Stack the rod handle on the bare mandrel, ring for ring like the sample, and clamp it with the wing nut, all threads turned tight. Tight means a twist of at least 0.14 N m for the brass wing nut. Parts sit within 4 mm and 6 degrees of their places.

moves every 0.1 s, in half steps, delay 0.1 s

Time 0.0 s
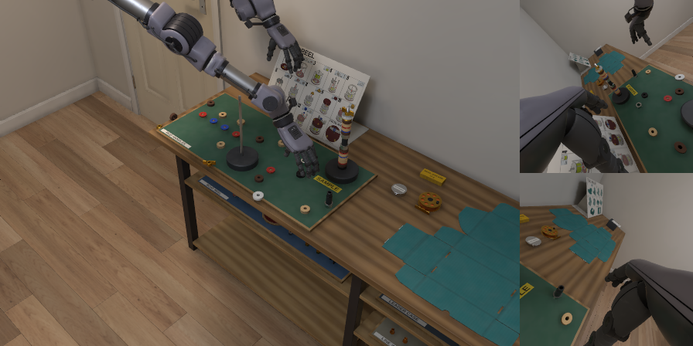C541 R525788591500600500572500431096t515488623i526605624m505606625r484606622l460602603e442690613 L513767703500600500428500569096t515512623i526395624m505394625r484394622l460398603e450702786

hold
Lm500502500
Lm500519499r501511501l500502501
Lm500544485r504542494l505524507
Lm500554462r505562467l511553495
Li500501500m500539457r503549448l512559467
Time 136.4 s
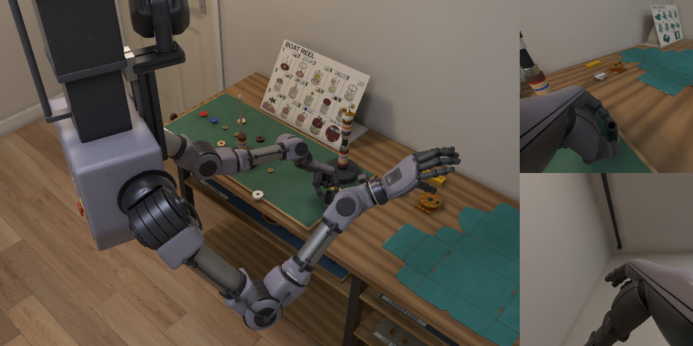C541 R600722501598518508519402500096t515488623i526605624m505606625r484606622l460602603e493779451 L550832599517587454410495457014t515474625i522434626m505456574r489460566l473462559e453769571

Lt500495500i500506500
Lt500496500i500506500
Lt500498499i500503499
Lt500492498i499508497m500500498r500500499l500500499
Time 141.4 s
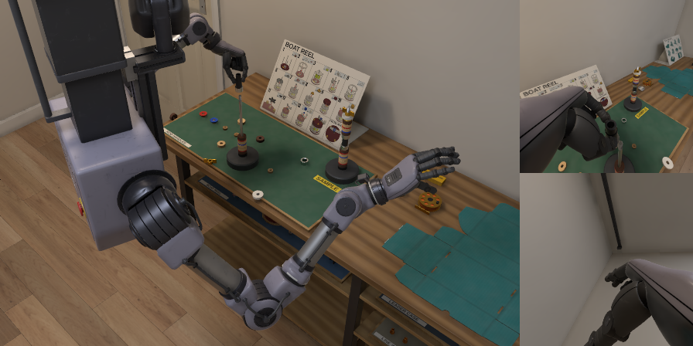C541 R600722501598518508519402500096t515488623i526605624m505606625r484606622l460602603e493779451 L476758663516588454410494457006t515468624i522440626m505455563r488457556l472459551e385742629

L503504481500500503500
hold
L502504496
L500506500
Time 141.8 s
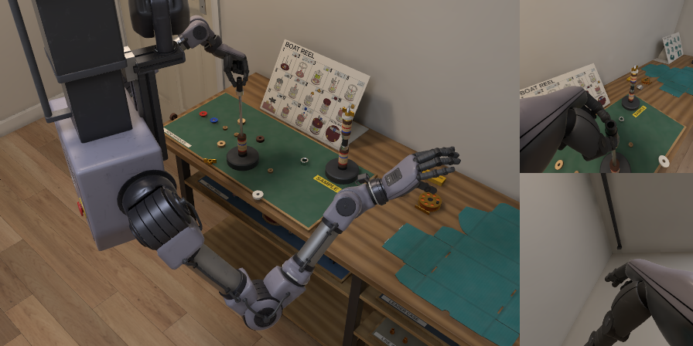C541 R600722501598518508519402500096t515488623i526605624m505606625r484606622l460602603e493779451 L477759660515588454410493457006t515468624i522440626m505455563r488457556l472459551e383743629

L500508500
L500508500
L500508500
L500510500
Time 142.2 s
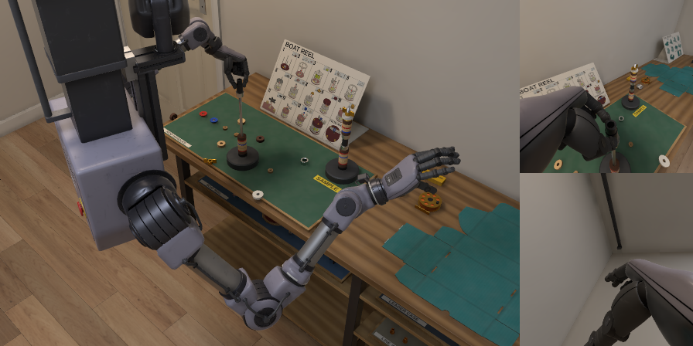C541 R600722501598518508519402500096t515488623i526605624m505606625r484606622l460602603e493779451 L477761660515588454410493457006t515468624i522440626m505455563r488457556l472459551e383743628

L500514500
L500518500
L500524500
L500532500
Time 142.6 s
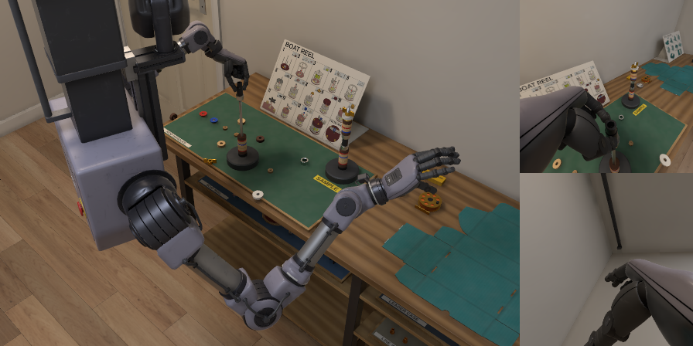C541 R600722501598518508519402500096t515488623i526605624m505606625r484606622l460602603e493779451 L477764660515588454410493457006t515468624i522440626m505455563r488457556l472459551e383744628

L500542500
L500552500
L500564500
L500574500
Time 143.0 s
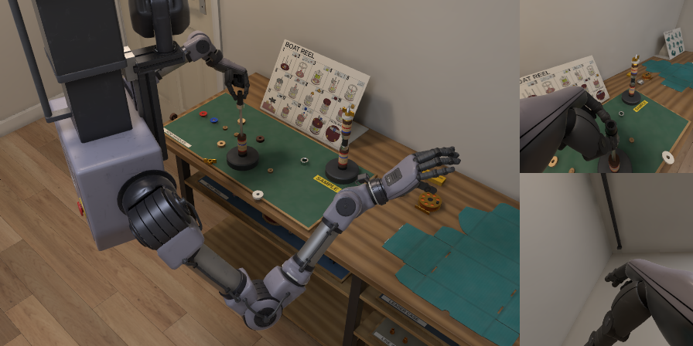C541 R600722501598518508519402500096t515488623i526605624m505606625r484606622l460602603e493779451 L477774660515588454410493457006t515468624i522440626m505455563r488457556l472459551e383748626

L500580500502500499500
L500578500
L501574502
L500564500
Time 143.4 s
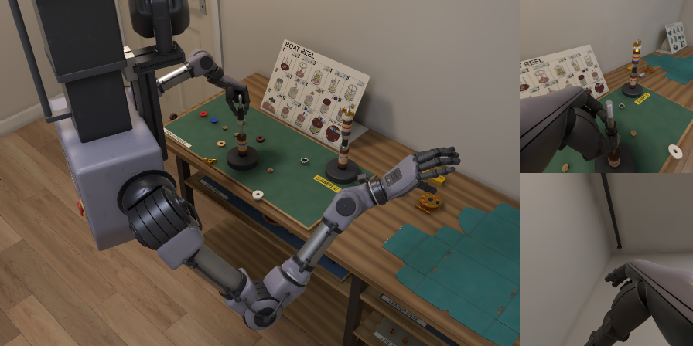C541 R600722501598518508519402500096t515488623i526605624m505606625r484606622l460602603e493779451 L477791660515588454410494457006t515468624i522440626m505455563r488457556l472459551e384756621

L500550500
L500538500
L501526502
L500516500
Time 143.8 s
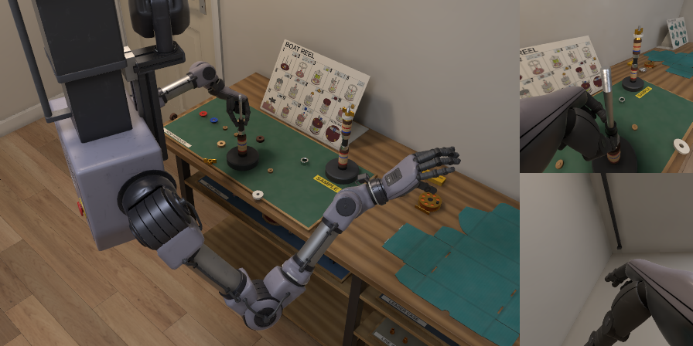C541 R600722501598518508519402500096t515488623i526605624m505606625r484606622l460602603e493779451 L477801660515588454410494457006t515468624i522440626m505455563r488457556l472459551e386761618

L500510500
L498506501
L501504502
hold
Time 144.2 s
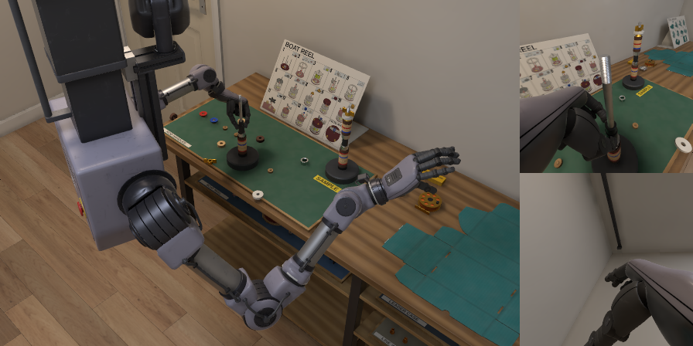C541 R600722501598518508519402500096t515488623i526605624m505606625r484606622l460602603e493779451 L477803660515588455410494457006t515469624i522440626m505455563r488457556l472459551e387762617

hold
Lt502489497i499511496
Lt501496499i500504499
Lt500501500i500499500
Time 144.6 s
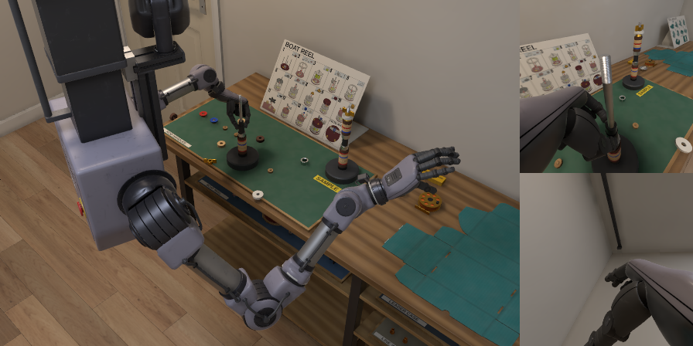C541 R600722501598518508519402500096t515488623i526605624m505606625r484606622l460602603e493779451 L477803660515588455410494457006t516469624i522440626m505455563r488457556l472459551e387762617

hold
Li500499500
Lt500501500i500499500
Lt500503500i500497500
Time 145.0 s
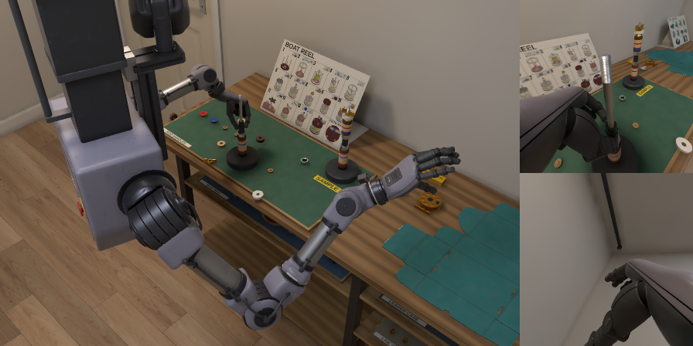C541 R600722501598518508519402500096t515488623i526605624m505606625r484606622l460602603e493779451 L477803660515588455410494457009t516471624i522439626m505455563r488457556l472459551e387762617

Lt500505500i501494500m500501503r500501503l500501502
Lt500503500m500502507r500502506l501502505
Li500497500m500502507r500503507l501503505
L498500501m500500506r500502506l500502505
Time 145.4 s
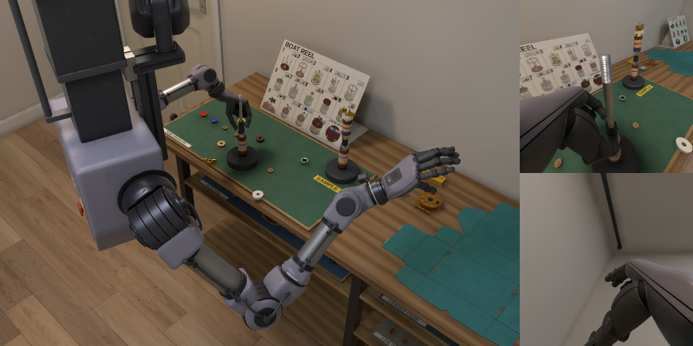C541 R600722501598518508519402500096t515488623i526605624m505606625r484606622l460602603e493779451 L477803660515588455410494457015t515475624i522433626m505457568r488459560l473461554e387762617

L495500511t499503500i500497500m500500505l500501504
L491498526t500507500i501493500r500500502l500500503
L488490545m500500502
L485486559500498500500t500504500r500500501
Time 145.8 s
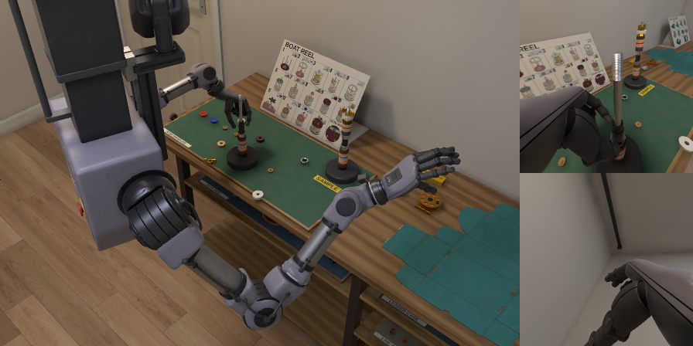C541 R600722501598518508519402500096t515488623i526605624m505606625r484606622l460602603e493779451 L476803664515588454410494457022t515479624i523428626m505457574r489460565l473463559e388761618

L495496562500490500500
L508510558500482500500
L518522543500478500500
L520526532502478499500
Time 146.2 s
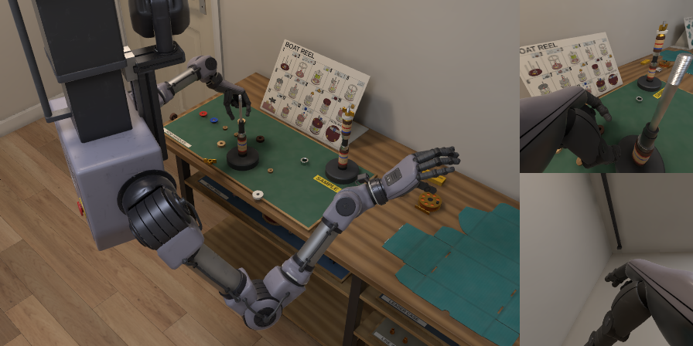C541 R600722501598518508519402500096t515488623i526605624m505606625r484606622l460602603e493779451 L476803676519587455414494450025t515482624i523426626m505457574r489460566l473463559e396758621

L514522520502484499500
L510514510501490502500
L506506505501494502500
hold
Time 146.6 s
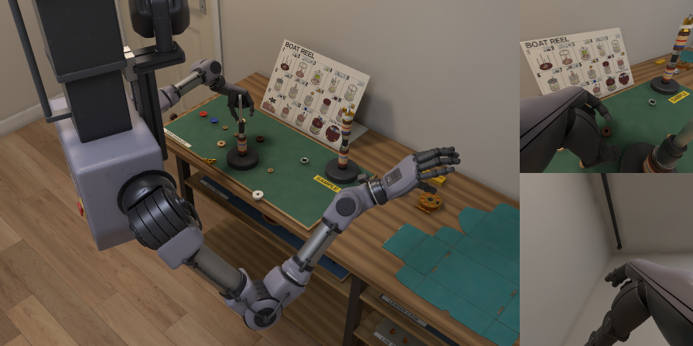C541 R600722501598518508519402500096t515488623i526605624m505606625r484606622l460602603e493779451 L479807680524588458419494441025t515482624i523426626m505457574r489460566l473463559e401759620

hold
hold
B500504500
B502516500
B503531499
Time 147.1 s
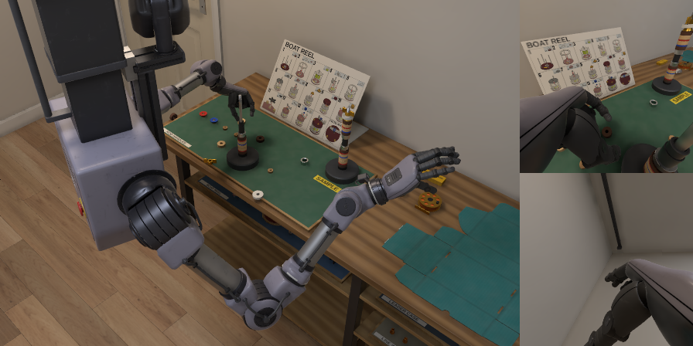C541 R600722501598518508518402500096t515488623i526605624m505606625r484606622l460602603e493779451 L479807680524588458420494441025t515482624i523426626m505457574r489460566l473463559e401759620

B505545499
B505553499
B506554499
B505549499
